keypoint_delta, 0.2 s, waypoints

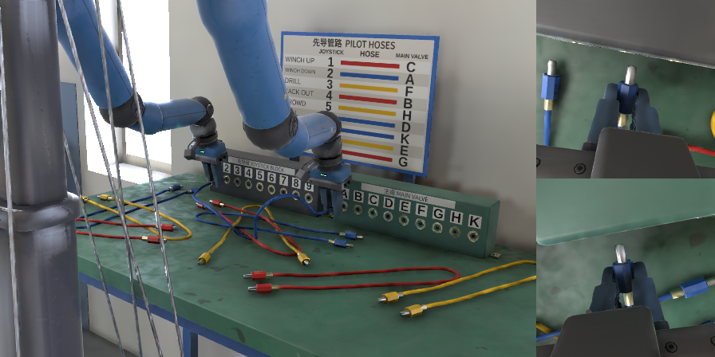R 173 442 1425, 16 97 20, 79 0 -62, 17. L -141 442 1674, 19 96 23, 78 -1 -62, 17. Base. Camera 495, 1 25 97, 100 -2 0

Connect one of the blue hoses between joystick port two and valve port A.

R500500500513500490486500511 L500500500486500511514500490 B500500500
